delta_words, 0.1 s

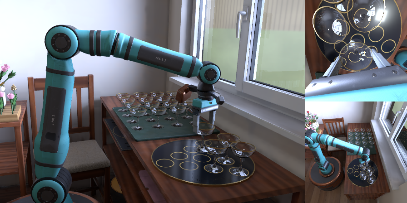R 219 394 1129, 0 100 1, -75 0 -66, 86. Base. Camera 1295, 1 25 97, 100 -3 0

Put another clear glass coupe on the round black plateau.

R down 7 near 14 tipaway 0 close 4 B500500500
